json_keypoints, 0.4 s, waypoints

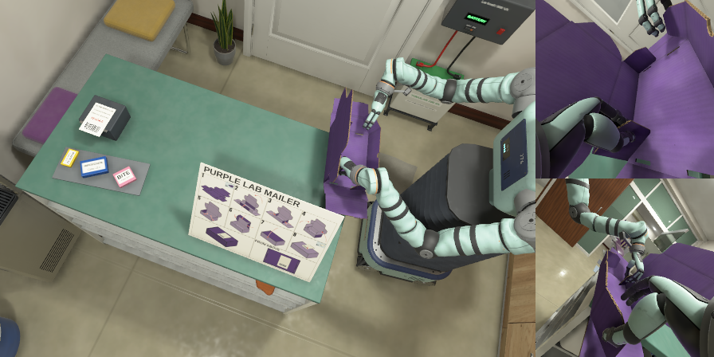R 483 -134 937, 10 36 -93, 27 89 37, 51, tips 14 7 104, 18 70 105, 3 70 105. L 562 83 920, 18 0 -98, -69 71 -13, 0, tips 13 -35 103, 18 -44 105, 4 -45 104. Base. Camera 771 665 2101, 2 -38 -92, -97 -23 8
{"right": {"points": [471.5, -177.2, 1048.7, 474.0, -165.2, 924.2, 493.0, -102.6, 950.6], "thumb": [13.7, 7.0, 104.4], "index": [17.6, 69.9, 104.9], "middle": [3.0, 70.4, 105.1]}, "left": {"points": [540.0, 83.8, 1038.5, 554.8, 90.3, 919.2, 568.6, 76.1, 921.8], "thumb": [12.6, -35.5, 103.0], "index": [18.2, -44.2, 105.4], "middle": [4.0, -44.5, 104.3]}, "base": [0.0, 0.0, 0.000]}

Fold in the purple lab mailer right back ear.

{"right": {"points": [496.2, -153.6, 1058.4, 495.0, -140.6, 934.1, 495.9, -76.0, 960.4], "thumb": [11.7, 8.1, 104.4], "index": [17.6, 69.6, 104.9], "middle": [2.9, 70.1, 105.9]}, "left": {"points": [541.8, 83.7, 1027.6, 555.2, 90.6, 908.2, 568.9, 76.3, 910.5], "thumb": [17.8, -65.3, 85.1], "index": [15.1, -21.5, 92.2], "middle": [4.3, -33.5, 98.5]}}
